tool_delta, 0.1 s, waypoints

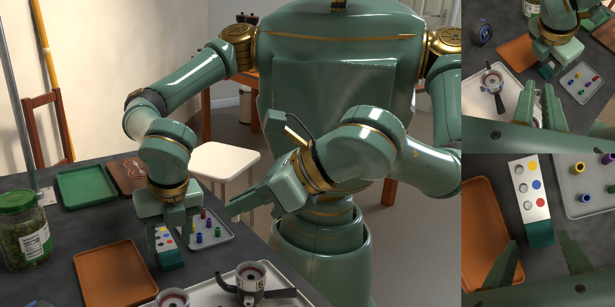R -116 419 575, -8 98 17, 91 0 42, 53. L 8 290 489, -75 59 30, 38 0 93, 11. Camera 473, 0 39 92, 100 0 0

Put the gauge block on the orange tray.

R501501503500500501500 L500500499499500500489
